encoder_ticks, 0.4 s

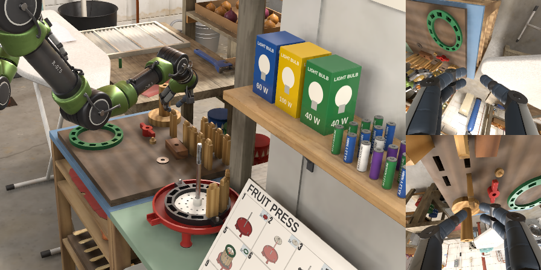R joints -27 28 73 7 -55 -146, 633 144 940, -6 50 -87, -100 -6 4, 21, tips 0 -20 145, 12 19 147, -12 19 146. L joints 53 -7 139 0 -100 -126, 349 450 1034, 46 -26 -85, -4 95 -31, 24, tips 0 21 146, 12 -20 147, -12 -20 147. Torso joints 681. Base. Camera -115 -1528 1773, 41 79 -46, 90 -44 3
1743,2367,2877,2131,1425,381,21,0,-20,145,12,19,147,-12,19,146,2646,1973,3625,2051,907,609,24,0,21,146,12,-20,147,-12,-20,147,681,0,0,2048

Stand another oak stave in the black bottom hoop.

1746,2367,2791,2154,1512,346,22,0,-20,145,12,18,147,-12,19,146,2646,1973,3625,2052,908,609,24,0,20,146,12,-20,147,-12,-20,147,681,0,0,2048
